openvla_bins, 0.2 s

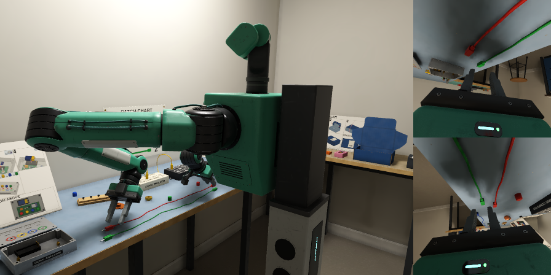R 18 208 1348, 41 62 67, -79 -13 60, 26. L -303 273 962, -18 81 -55, 97 7 -21, 36. Base. Camera 504, 3 -98 -18

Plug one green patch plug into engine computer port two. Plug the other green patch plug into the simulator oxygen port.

130 130 132 128 128 128 60 126 132 125 128 128 128 83 128 128 128
